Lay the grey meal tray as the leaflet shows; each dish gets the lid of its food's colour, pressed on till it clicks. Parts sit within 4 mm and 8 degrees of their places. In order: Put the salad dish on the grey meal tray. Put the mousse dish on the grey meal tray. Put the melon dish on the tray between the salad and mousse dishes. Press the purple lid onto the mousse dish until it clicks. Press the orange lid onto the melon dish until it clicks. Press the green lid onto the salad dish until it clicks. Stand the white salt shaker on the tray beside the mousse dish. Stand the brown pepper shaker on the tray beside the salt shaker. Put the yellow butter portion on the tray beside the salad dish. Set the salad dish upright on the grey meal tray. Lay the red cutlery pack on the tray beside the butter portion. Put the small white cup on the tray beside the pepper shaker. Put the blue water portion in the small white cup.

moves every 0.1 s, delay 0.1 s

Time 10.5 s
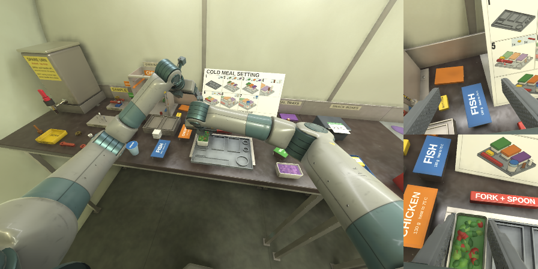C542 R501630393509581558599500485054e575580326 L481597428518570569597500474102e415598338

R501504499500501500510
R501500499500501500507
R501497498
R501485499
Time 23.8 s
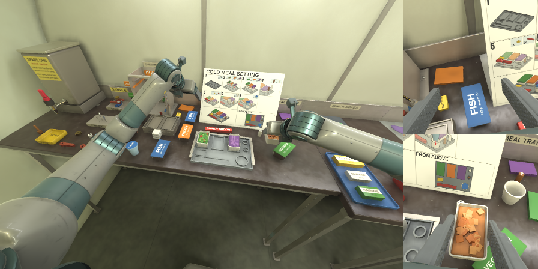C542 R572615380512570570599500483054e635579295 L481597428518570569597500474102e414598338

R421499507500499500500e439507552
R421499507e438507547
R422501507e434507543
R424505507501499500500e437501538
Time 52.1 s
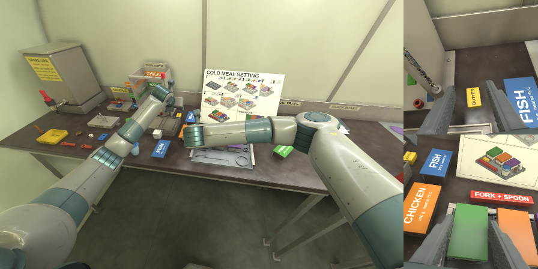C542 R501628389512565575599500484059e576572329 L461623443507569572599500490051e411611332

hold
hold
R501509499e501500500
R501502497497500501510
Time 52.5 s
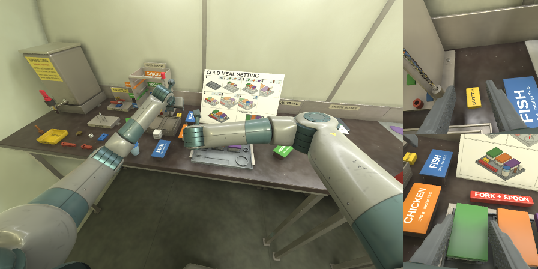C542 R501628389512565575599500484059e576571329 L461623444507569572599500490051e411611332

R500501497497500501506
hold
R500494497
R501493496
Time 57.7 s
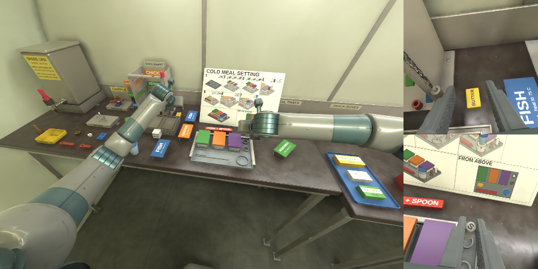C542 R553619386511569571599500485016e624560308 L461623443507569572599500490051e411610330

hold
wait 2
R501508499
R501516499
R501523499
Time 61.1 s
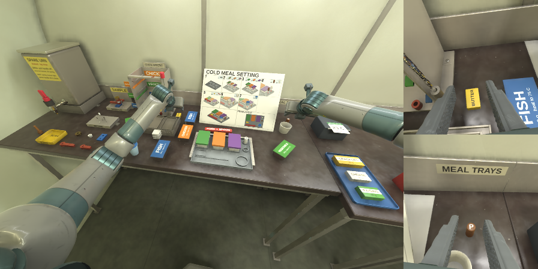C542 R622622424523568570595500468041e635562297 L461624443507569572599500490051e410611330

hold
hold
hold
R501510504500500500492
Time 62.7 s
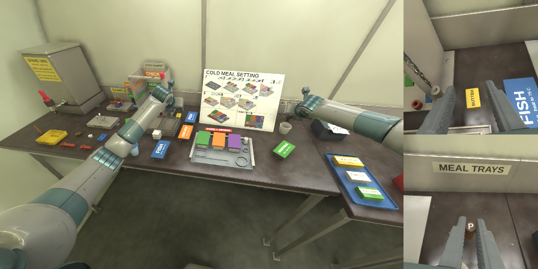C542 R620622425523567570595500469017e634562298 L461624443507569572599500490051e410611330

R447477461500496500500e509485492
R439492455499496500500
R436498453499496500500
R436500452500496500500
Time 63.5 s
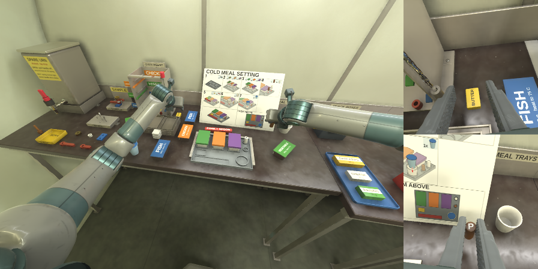C542 R581615396516567573598500478017e637557296 L461623443507569572599500490051e411610330

R435503452499496500500
R437507454500496501500e477508522
R441511457500496501500e475509523
R453512465500496500500
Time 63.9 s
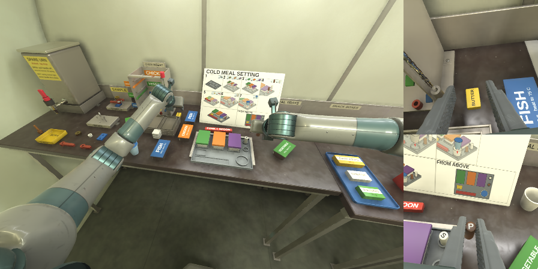C542 R560617381513567573598500483017e631560303 L461623443507569572599500490051e411610330

R465511474
R481507485
hold
hold
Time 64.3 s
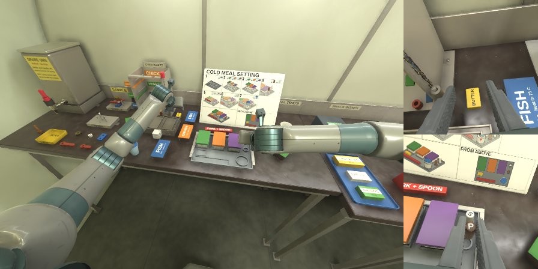C542 R551620374511567573599500485017e626562307 L461623443507569572599500490051e411610330

R499499498
hold
hold
R500507499 L500510504500500500492
R501515499 L501522508
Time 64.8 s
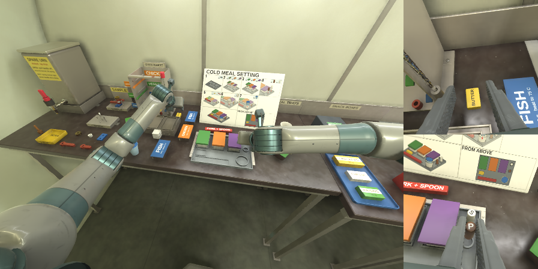C542 R551620374511567573599500485017e625563307 L461624443507569572599500490051e411610330

R501523499 L501530508500501500500
R500525500 L501529506
R500522499 L500520502
R499516499e499510500
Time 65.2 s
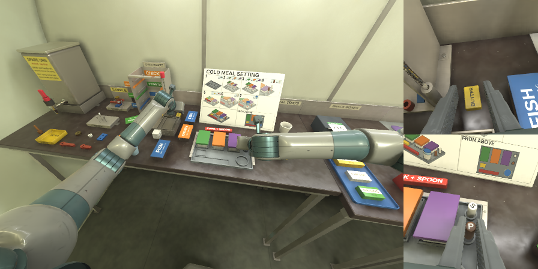C542 R551628374511567573599500485017e625569306 L461634446508569572599500489043e412613329

R500509499
R500504499500500500511 L501499499501500500481
hold
hold
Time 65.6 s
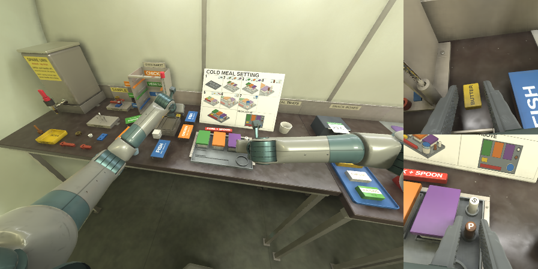C542 R551631374511567573599500485028e625570307 L461634446508569572599500489027e412614329

L500498499
R500497499 L500496499
R500485499 L500485498
R503472500 L501471496500501500500
R517464508500501500500e513476492 L507457486500508499500
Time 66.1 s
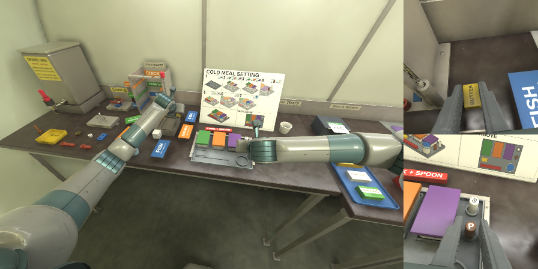C542 R551629374511567573599500485028e625568306 L461632446508569572599500489027e412612329

R535464518499503500540e522474484 L515451472500517499500
R552475528499504501540e527478477 L523462455500526500500e474495494
R563487534499505501540e528487474 L530478443500533500500
R569496537499506501500e525493475 L534493436499538500500
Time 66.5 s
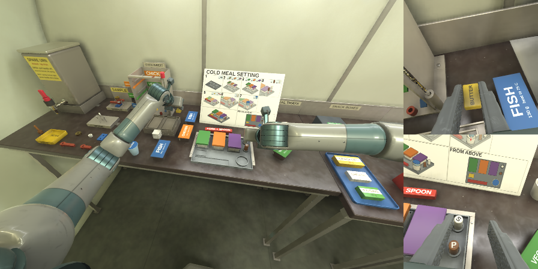C542 R563619381513568572598500482081e633560300 L467618436522568569595500470027e404610328

R571499538499506500500e521497478 L535498433499540500500
R571500538499506500500e517497482 L535499431500540500500
R571500538499506500500e512499486 L534500430500540500500
R569500537499506500500e508498491 L533499430500540499500
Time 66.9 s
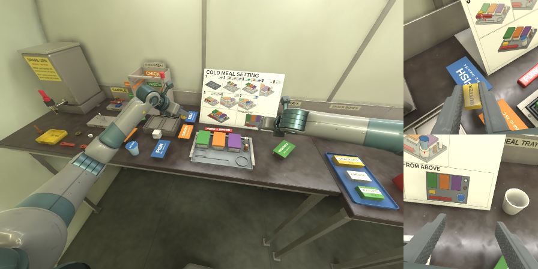C542 R586618394518569570597500475082e640558293 L478617415549569553573501432027e394611323

R566499535499505500500 L532499429499540499500
R553500528500504500500 L532502429499540499500
R539499521500503500500 L530504429499540500500
R522500511 L528510431499540500500
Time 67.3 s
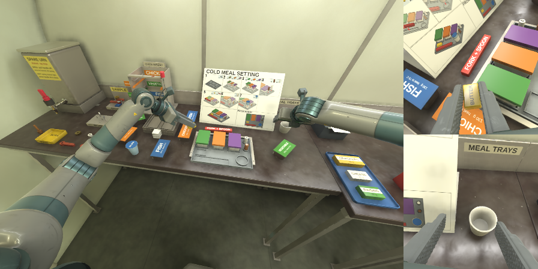C542 R607618406521571568595500470082e641558291 L489617392567569527536501407027e391611321

R510499504 L525515434499539500500
L521517445499534499500
L515516458499526499500
L509511475499516499500
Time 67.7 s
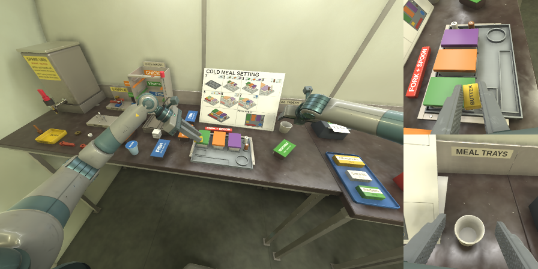C542 R611618408522571567595500469082e641558291 L498622372572569496495500400027e394613321

hold
R499499499 L501501495500503500500
hold
hold
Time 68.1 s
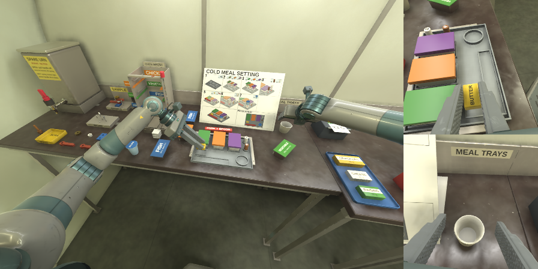C542 R611619408522570567595500469082e641558291 L499624367572569489485500401027e395614321

hold
hold
hold
L499500500
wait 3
L499509498
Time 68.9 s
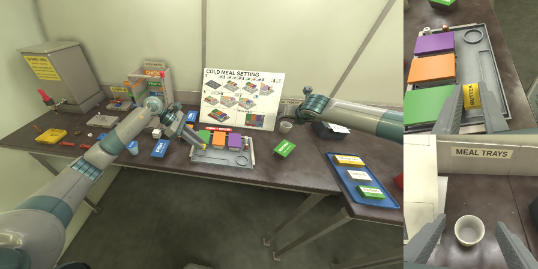C542 R611619408522570567595500469082e641558291 L499625367572569489485500401027e395614321

L499518498
L499523498
L500520499
L500513499
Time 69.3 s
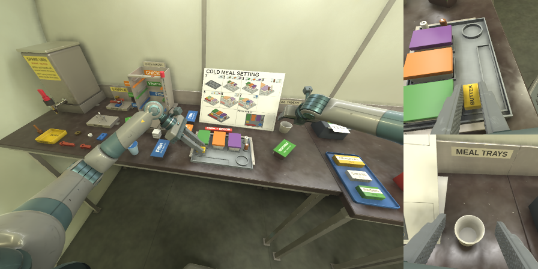C542 R611619408522570567595500469082e641558291 L499631367572569489485500401027e394616319

L500506499500500500505
hold
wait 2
L500497499
L500487499
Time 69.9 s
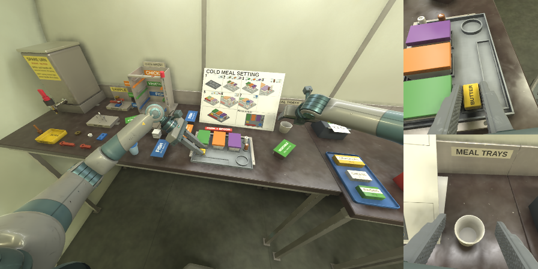C542 R611619408522570567595500469082e641558291 L499633367572569489485500401032e394617318

L500475501e505491508
L502461509e511483516
L506456520500499500516
L512465538
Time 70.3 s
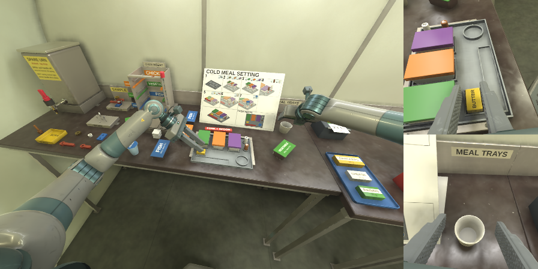C542 R611619408522570567595500469082e641558291 L499625369572569489485500401033e397613323

L516481558501497501500
L521499571501497502500
L524514577500496503500
L525531573498496504500
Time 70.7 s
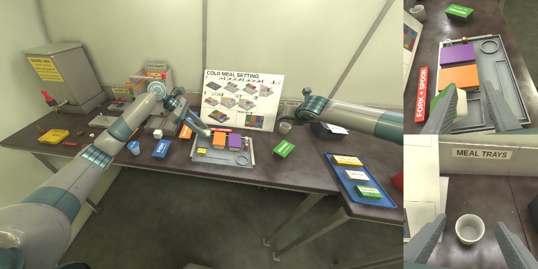C542 R611619409522570568595500469082e642559295 L504612388573568492486503401046e409603337

L525541562
L518543546
L510541528495498506500
L507531508
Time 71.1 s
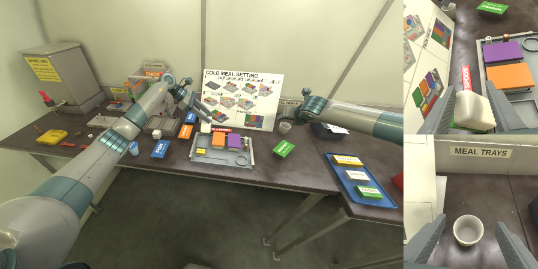C542 R611620408522571567595500469082e641559292 L510617410574568496490505401051e421596340

hold
hold
hold
L501514488494502503507
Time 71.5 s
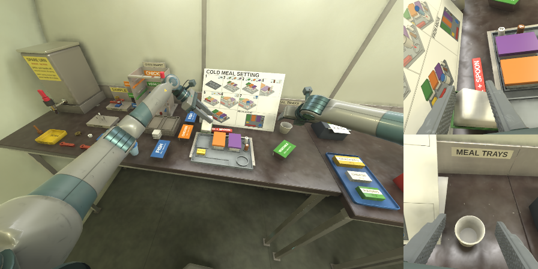C542 R611619407522570567595500469082e642558291 L511620412573569498492506400051e423596340

L501514488
hold
hold
L512514483493504503490
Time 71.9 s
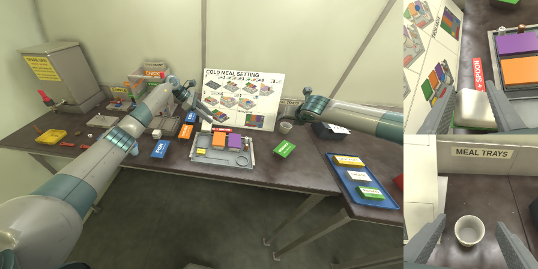C542 R611619407522570567595500469082e641558291 L511620412572569499493506400051e423596340

L523516478491504504500
L532523473489505505487
L532533470488505506500
L520547472e529514498
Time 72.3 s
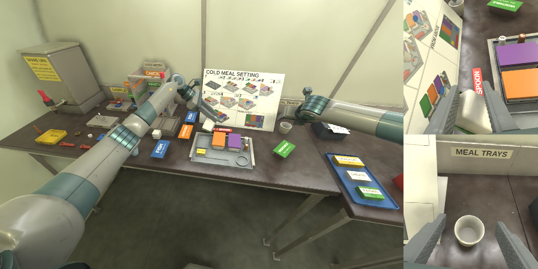C542 R611620408522570567595500469082e641558291 L521619410573568496491504401039e429595342

L504554477
L496563481
L496500501500500500500 B500500500
L495498499498499499500
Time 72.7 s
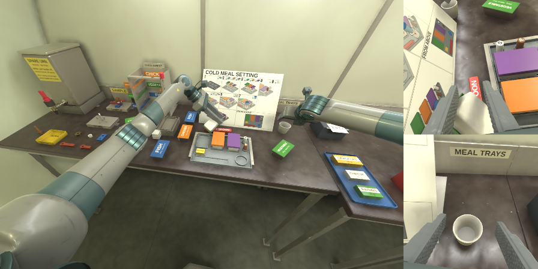C542 R611619408522570568595500469082e640558292 L523620411570571495487506401040e433594344

L497496496497498498500
R499496498 L499498495496498498504
hold
hold
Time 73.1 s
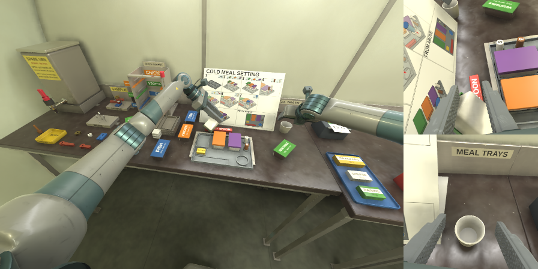C542 R611618408522570567595500469082e642558291 L523618409571570494488504401039e432594343

hold
hold
hold
hold
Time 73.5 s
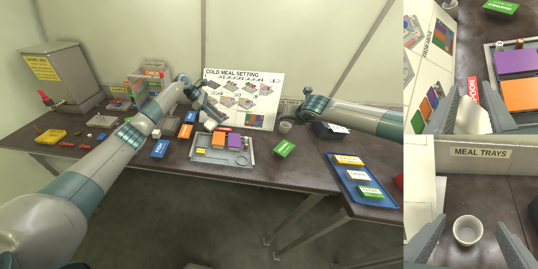C542 R611619408522570567595500469082e641558291 L523619409571570493488503401039e432594342

hold
L501496500501500500496
L502491501
R499499499 L503481502500499500500
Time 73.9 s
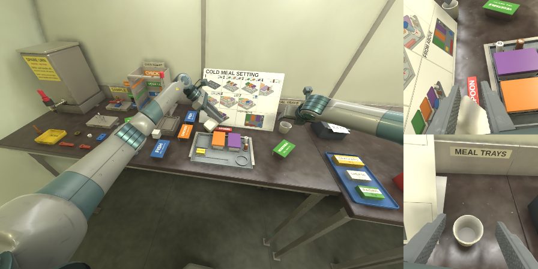C542 R611619408522570567595500469082e641558291 L524618409571570494488503401035e433593343

L500473502500496500540
L493473501499486500540
L484480500498475500540
L477490499497466500518
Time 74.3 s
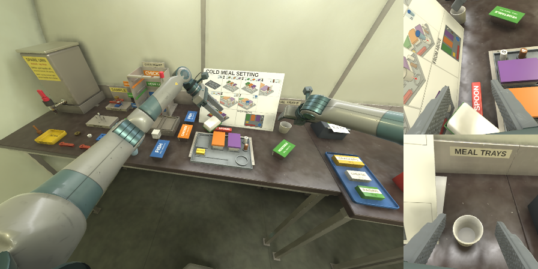C542 R611619408522570567595500469082e641558291 L522610410571570503501502400077e428592343

L474498499497463500500e461526483
L474501499497462500500e468524483
L475503499497463500500e476521485
L478502499498467499500
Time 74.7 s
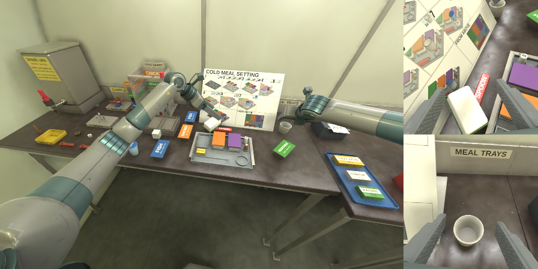C542 R611619408522570567595500469082e641558291 L514610410564571530543499410086e416600337

L481502498498474499500
L488501498499483499500
hold
hold
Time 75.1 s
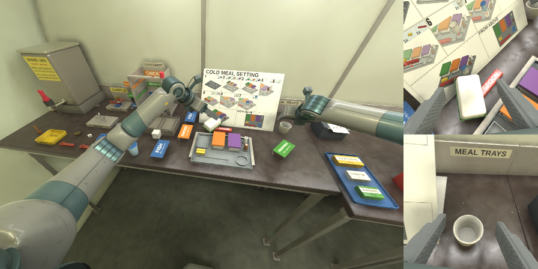C542 R611619408522570567595500469082e641558291 L509611410555571544564498423086e412603335

L499499499
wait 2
L500509498503498508486
L501519498506495514500
L504530499507494518500
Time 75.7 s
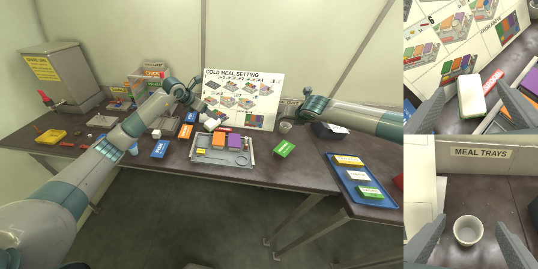C542 R611619408522570567595500469082e641558291 L509613410552573545565501424072e414603335

L505534502507494517500
L505534506505496512500
L504532509
L502526509
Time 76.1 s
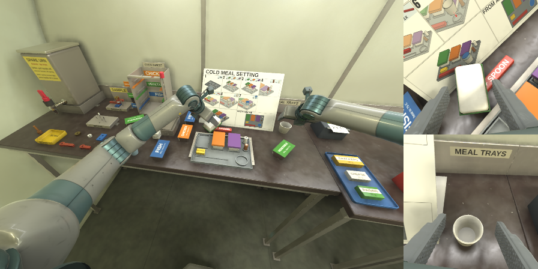C542 R611619408522570567595500469082e641558291 L511624411535577554568519429072e419605336

L500520506
L499511503
hold
L500501499
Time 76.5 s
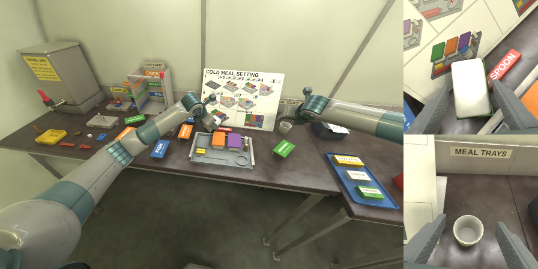C542 R611619408522570567595500469082e641558291 L512630413534577554568519429072e420607335

hold
L500500499500500500482
hold
L499499499
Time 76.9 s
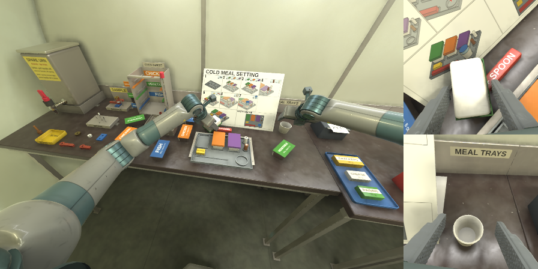C542 R611619408522570567595500469082e641558291 L512631414534577554568519429059e420607335

hold
L499499499500500500494
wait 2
R495492491498498508529 L499489498
R490486484496496518500 L499479497
R483479476495494528500 L500469495501500498500
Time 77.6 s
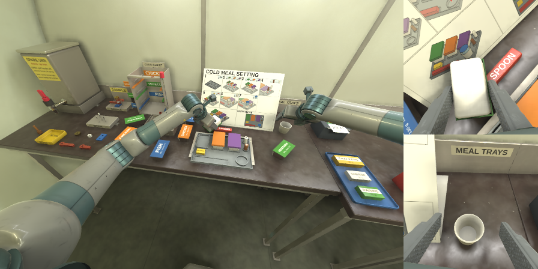C542 R611619406519572567595504469110e642558290 L512630413534577554568519429059e420607335

R476476472494493533500 L502465492502501495500
R470476472493492536500 L505465486504502487500
R464477475492492538500 L508468481506503480500
R459480478492492539500 L510474476508504475500
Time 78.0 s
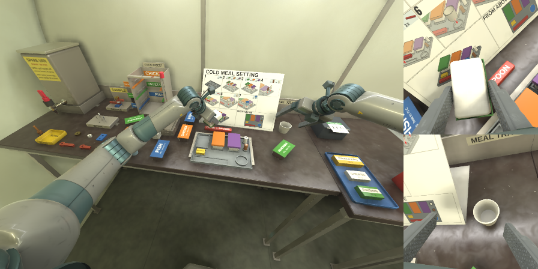C542 R601611397480578560588541476111e650557279 L513618410544570556569514429059e416606335

R454482480493492539500 L511477474509504472500
R451485483493491538500 L511479473509504471500
R449487485493491538500e496529503 L511479472509504471500
R446488487493491538500 L510479472509504471500
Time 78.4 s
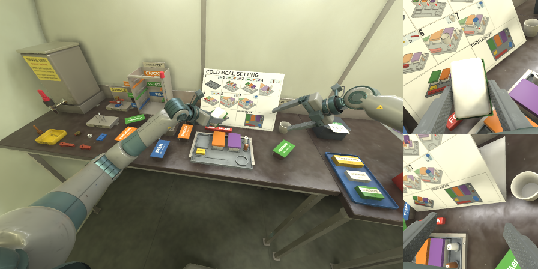C542 R586606391443566549564573478111e651565277 L517610401566547559567499426059e408619324

R445489487493492538500 L510479472509504472500
R445489487492492538500 L508479472510504472500
R445489487492492539500 L508479472510504471500
R444488489493492538500 L508479472510504471500
